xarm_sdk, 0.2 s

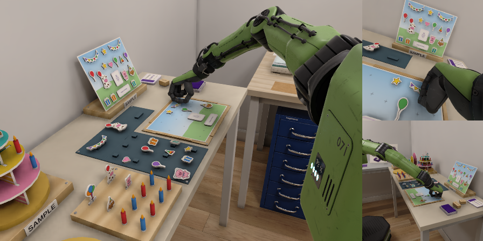R 368 -699 1, 14 25 -96, 89 -45 1, 0, tips 18 40 105, 20 51 107, 6 43 71, -10 40 63. Base. Camera 285 302 522, 6 -86 -51, -100 -7 -1
arm.set_servo_cartesian([368.3, -699.3, 1.2, 179.3, -16.4, 63.7])
arm.set_gripper_position(0)
arm.move_thumb(17.8, 40.0, 105.5)
arm.move_index(19.7, 51.0, 106.8)
arm.move_middle(6.4, 43.1, 70.6)
arm.move_ring(-9.8, 40.1, 62.7)
base.move(0.0, 0.0, 0.0)

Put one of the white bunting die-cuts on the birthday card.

arm.set_servo_cartesian([368.3, -699.4, 5.9, 179.6, -16.8, 64.1])
arm.set_gripper_position(4)
arm.move_thumb(17.8, 38.0, 105.5)
arm.move_index(18.7, 53.0, 106.8)
arm.move_middle(5.4, 43.1, 70.6)
arm.move_ring(-9.9, 41.1, 62.7)
